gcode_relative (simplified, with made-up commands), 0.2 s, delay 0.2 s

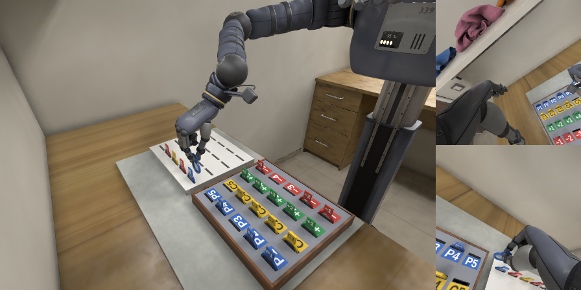R 674 -194 1001, 6 0 -100, 98 -18 6, 0, tips 15 40 124, 16 55 125, 7 45 64, -10 42 58, -21 41 52. L 580 82 1328, 0 0 -100, -100 0 0, 96, tips 15 12 123, 21 -106 124, 4 -106 125, -13 -107 122, -28 -104 102. Base. Camera 917 211 1325, -52 -67 -53, -78 63 -3

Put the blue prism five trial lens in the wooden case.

T1 G91 G1 X0.6 Y9.0 Z-18.9 A0.0 B0.0 C0.0 S0.5
